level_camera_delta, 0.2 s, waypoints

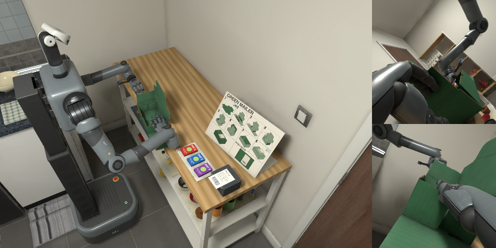R -184 1249 1173, -37 82 45, -22 -54 81, 25, tips 51 105 74, 33 140 100, 6 153 102, -22 143 98. L -307 1163 1413, 46 70 -55, -30 70 64, 51, tips 17 -16 124, 27 -83 125, 6 -83 124, -13 -40 65. Base. Camera 2113, 0 71 70, 100 0 0

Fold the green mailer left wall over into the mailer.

R497513498498499501502t506498500i501502497m500500501r501497503 L522493479499502502509t500504500i500501500m500500501r500500501 B499500500
